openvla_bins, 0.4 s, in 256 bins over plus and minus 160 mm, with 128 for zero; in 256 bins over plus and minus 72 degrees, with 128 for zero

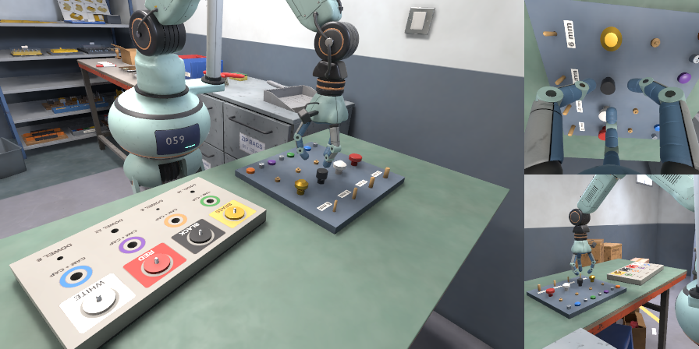R 139 -45 705, -4 88 47, -31 -45 83, 50, tips 0 -33 147, 28 17 146, -29 16 146. Base. Camera 383, 4 -88 -47

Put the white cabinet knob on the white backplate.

174 119 167 130 94 110 90 128 128 128 128 128 128 128 128 128 128 128 128
